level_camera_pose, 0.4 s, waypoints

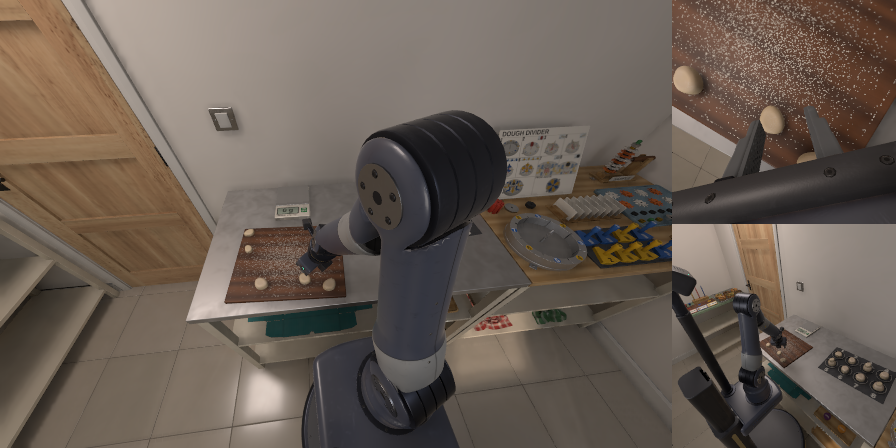R -82 609 379, -31 91 28, 67 -1 74, 44. Base. Head -10 48. Camera 707, 0 74 67, 100 0 0
R480652345469591528567499574044 B500500500 E500500

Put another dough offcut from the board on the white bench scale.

R474655341469591528567500574044 E502498
